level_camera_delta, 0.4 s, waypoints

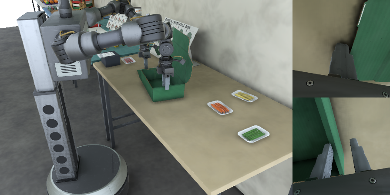R 83 601 1188, 0 100 1, 25 1 -97, 30. L -23 683 1636, 4 99 -15, 24 -16 -96, 0. Base. Camera 1517, -2 49 87, 100 3 0

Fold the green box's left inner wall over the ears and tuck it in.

R502508499499500500499 L503499492497500499500 B500500500
